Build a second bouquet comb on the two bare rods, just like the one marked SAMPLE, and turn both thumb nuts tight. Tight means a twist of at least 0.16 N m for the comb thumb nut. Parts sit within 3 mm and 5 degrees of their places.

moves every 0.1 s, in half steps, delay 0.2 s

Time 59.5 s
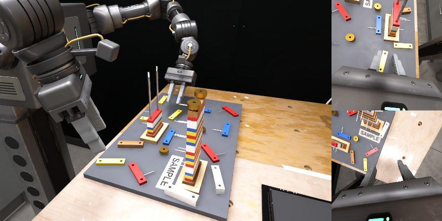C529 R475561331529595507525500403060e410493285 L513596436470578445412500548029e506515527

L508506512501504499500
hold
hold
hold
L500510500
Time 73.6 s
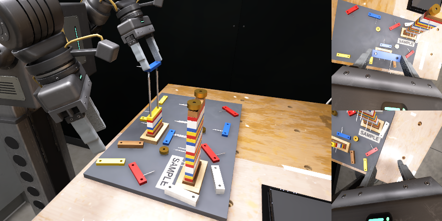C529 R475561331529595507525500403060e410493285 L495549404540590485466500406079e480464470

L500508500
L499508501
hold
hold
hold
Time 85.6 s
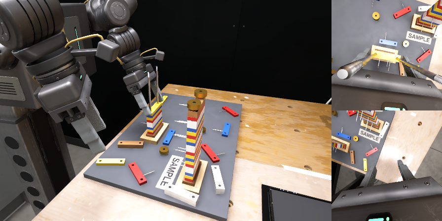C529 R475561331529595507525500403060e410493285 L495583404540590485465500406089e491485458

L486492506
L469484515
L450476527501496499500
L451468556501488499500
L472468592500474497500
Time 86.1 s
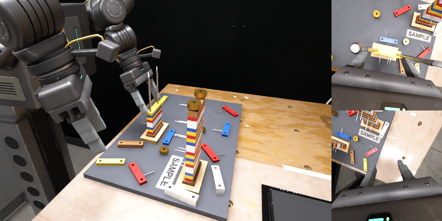C529 R475561331529595507525500403060e410493285 L488580408541590486467500406089e489482458

L517480614500464497500e504464558
L566502616500462497500e514474570
L604524600500466500500e533498579
L624536578500472500500e548526583
L631542559501476501500e562556583
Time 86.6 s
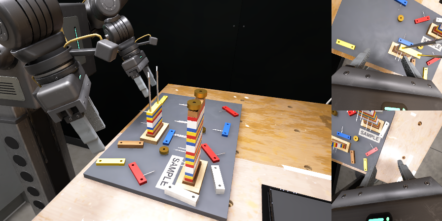C529 R475561331529595507525500403060e410493285 L496578430545589495490500401089e489475470

L635544546501478501500e561570576
L639546539500476500500e552570559
L640546532500476500500
L640544526500474500500
L639542520500472500500
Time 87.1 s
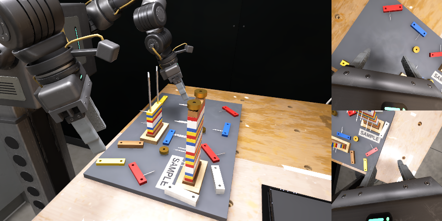C529 R475561331529595507525500403060e410493285 L531590441543590505511500401089e502490486

L639538515499470499500
L636534512499468499500
L619526504499470499500e516574460
L593518499500476500500e511570456
L563510493500482500500e503550462
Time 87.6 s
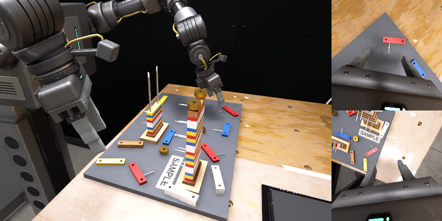C529 R475561331529595507525500403060e410493285 L560598444540591514533500406089e508506482

L538504492
L518500492500496497500
L507498496
hold
hold
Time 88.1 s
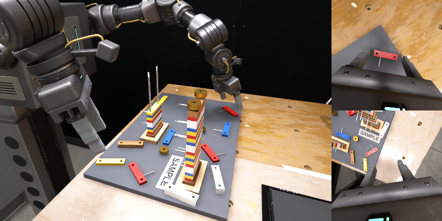C529 R475561331529595507525500403060e410493285 L569599443539590518541500409089e508513475

L503512500
L504522498
L504536498
L503538500
L501532501
L501518501500500500479
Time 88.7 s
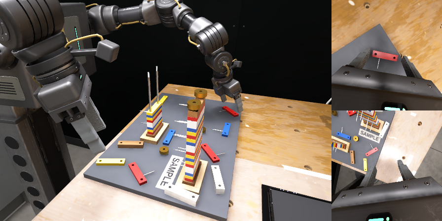C529 R475561331529595507525500403060e410493285 L570604443539590518541500409089e508517474

L500506500
hold
hold
L500498500
L500490500
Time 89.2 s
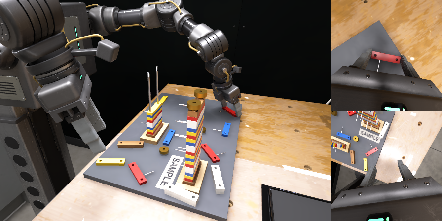C529 R475561331529595507525500403060e410493285 L570607443539590518541500409079e508519474

L500478500
L493458496499502501500
L481438491499508501500
L454424476499518504500
L428414463499530504500
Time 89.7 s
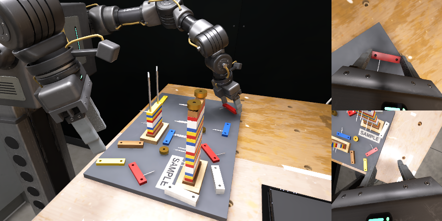C529 R475561331529595507525500403060e410493285 L569600442539591517539500408079e508514476

L406406451497538506500e480406533
L395400449499542504500
L389396446500544506500
L390396445500542503500e459408511
L392396443500540500500e446400496
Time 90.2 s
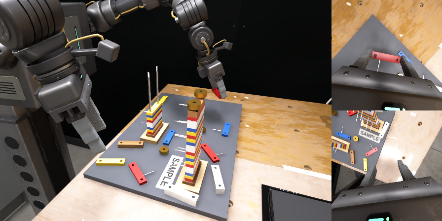C529 R475561331529595507525500403060e410493285 L545576430539592503507500400079e503493483

L389398440500538500500e439402489
L387402436501536499500e440414482
L386408432500534497500e441428478
L390424430500530497500e445440468
L397442432499524499500e449454461
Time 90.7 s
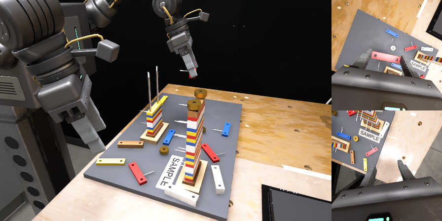C529 R475561331529595507525500403060e410493285 L519553416541591491478500403079e490472481

L411462437499518499500
L429480445500514500500
L452494461500508500500
L472502477
L488504489
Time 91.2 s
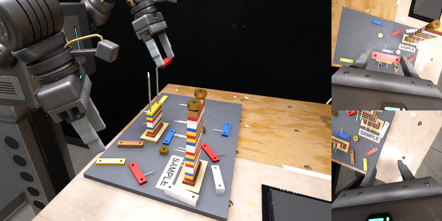C529 R475561331529595507525500403060e410493285 L502546404540590486466501406079e481464472

L496502496
L499500499
L497500500500502500500
hold
hold
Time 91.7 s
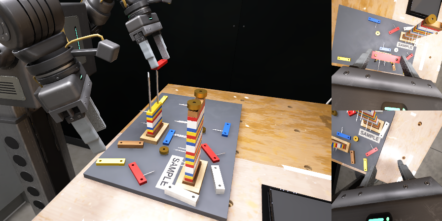C529 R475561331529595507525500403060e410493285 L500546402540590486466500406079e480464470

L501500501
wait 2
L496500502
L489502503
L485502505
L483504506
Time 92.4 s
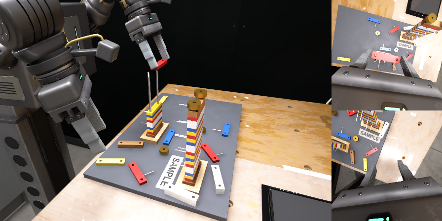C529 R475561331529595507525500403060e410493285 L500547403540590485465500406079e480464470

L482506508
L483506506
L487506505
L493506502
L496506502
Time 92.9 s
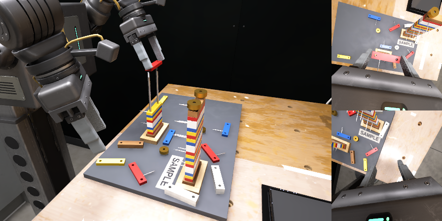C529 R475561331529595507525500403060e410493285 L496548404540590485465500406079e480464470

L499506501
L500508500
L501510501
L500508500
hold
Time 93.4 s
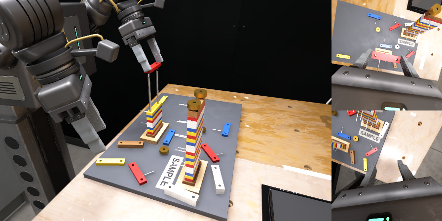C529 R475561331529595507525500403060e410493285 L496550404540590485465500406079e480465470

hold
hold
L499522501
L500546503
L501576501
L501594501e527548465
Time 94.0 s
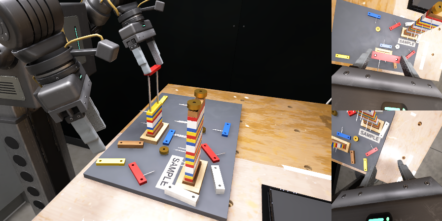C529 R475561331529595507525500403060e410493285 L495553404540590485465500406079e482467469

L500602500
L500596500
L497582500
L499560501
L499536501
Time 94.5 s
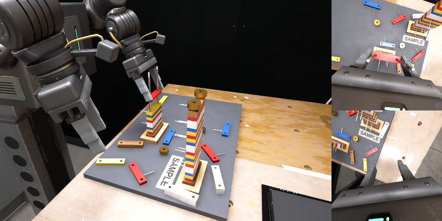C529 R475561331529595507525500403060e410493285 L496576404540590486465500406079e489480460

L500518500
hold
hold
hold
R506504500500498500529 L500500500500498500514
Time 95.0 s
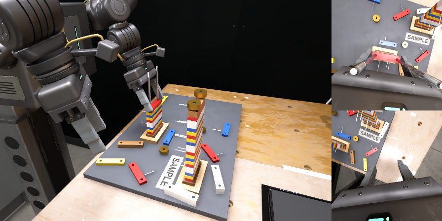C529 R475561331529595507525500403060e410493285 L495581404540590485465500406079e490483459

R515512498500494500500 L499498501500498500510
R534526499501484499500 L490496505
R551542501501470496500 L481490509500502500500
R571560509504458493500 L465480522500504503500
R584572515505450488500 L459470541502508504500
R593582524509446484500 L480466577505516510500e513464586
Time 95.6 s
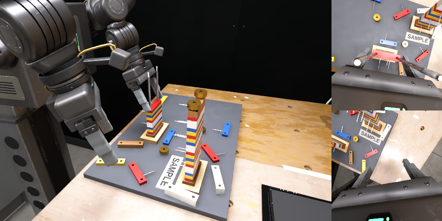C529 R482567331529595512538500407089e416498284 L493579405540590485465500406089e489481459

R593584529512444481500 L512468610506526514500e533474643
R590588532516442482500 L539472634509530517500
R585586532516444482500e564554516 L546476644509528517500
R570580524515450487500e560546518 L545478646508524515500
R551564515512462490500 L542478643508520512500
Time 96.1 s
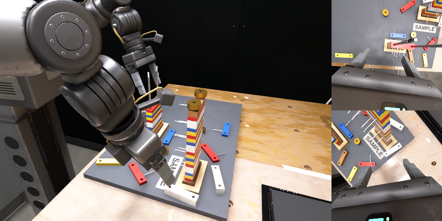C529 R503586337529590534574501433089e431510286 L493572427530594484450500413089e495476491

R533546509508474494500 L539476646507516510500
R521530506504486496500 L535478647507512507500e462520667
R510514504 L534480649e448522662
L531480649501504501500e435528655
L525478646500500500500
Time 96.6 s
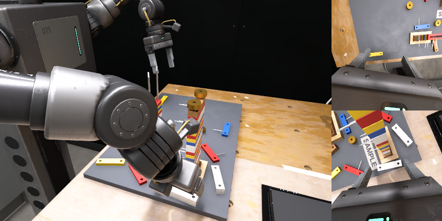C529 R513599340524585547588501453089e440516289 L503567461519597485438500421089e490481533

L521478639498498496500
L517482620497496494500
L513484597497496494500
L508488570497498494500e447526557
L503492544498498496500e462510535
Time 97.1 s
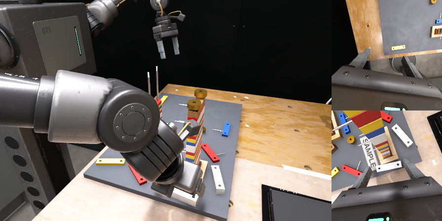C529 R513599340524585547588500453089e439516289 L509562493521596483438499421089e473492564

L501496520
hold
hold
L500500500
hold
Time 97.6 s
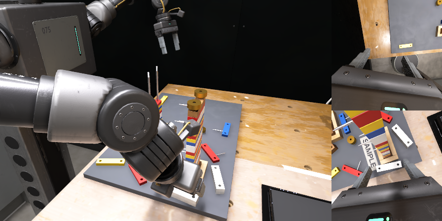C529 R513599340524585547588500453089e439516289 L509561501523595482439500421089e468493569

R500506500
R503516500501500499500
R504528498
R504536498
R503536500500498500500
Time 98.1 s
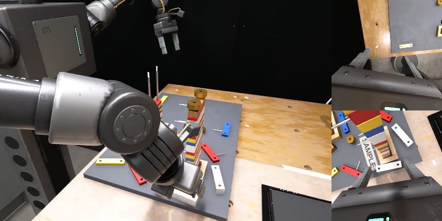C529 R513601340525585547588500453089e440518289 L509561501523596482439500420089e468493569

R501524501
R500512500500500500479
hold
hold
R500500500
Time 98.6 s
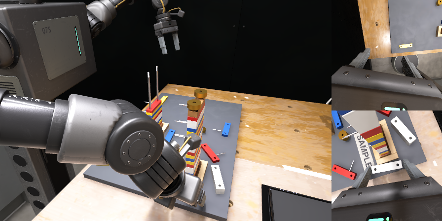C529 R514607340524585547589500454088e441521290 L509561501523596482439500420089e468493569

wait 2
R500496500
R500486500
R497468500
R494448503500504500500
R485424508497514500500
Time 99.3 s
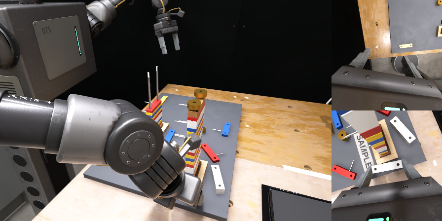C529 R514606340525585547588500453079e441520290 L509561501523596482439500420089e468493569

R469406515494528503500
R456390527492540506500e454432490
R448382542493550507500
R445380556493556507500
R446382570493558507500
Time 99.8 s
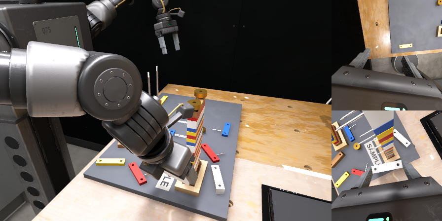C529 R508585343532587539578500437079e432507287 L509561500523596482439500420089e468494569

R449390581496560507500e519390556
R454400594497560506500
R460408605499562504500
R463418616499560501500
R469430624499560499500
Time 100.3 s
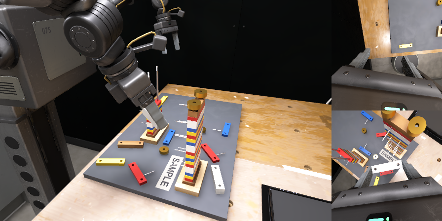C529 R496559361542589518539500408079e436482301 L509561500523596482439500420089e468493569

R475442630500562494500e539378692
R482456631501560493500e529396707
R486470626501558490500e517420707
R491486612501550490500e512452686 L500498500
R496502589500540492500
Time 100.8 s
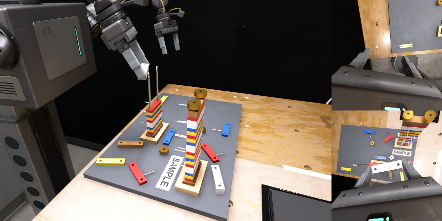C529 R490545391548588495490500400079e445456345 L509561501523596482439500420089e468493569

R502510562500526494500
R504514537498514496500
R505512518
hold
R501502501
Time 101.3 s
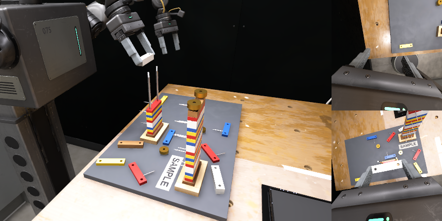C529 R490546408550585482466500406079e447454370 L509561501523596482439500420089e468493569

hold
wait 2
R504500496
R508502491
R515504487500502500500
R516506485
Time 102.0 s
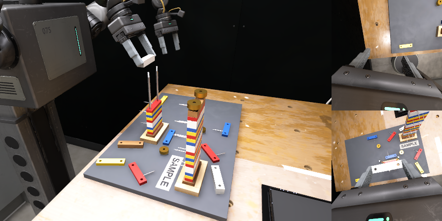C529 R490546408550585482466500406079e448454370 L509561501523596482439500420089e468493569

R518506487
R515506487
R512506490
R507506493
R503506497
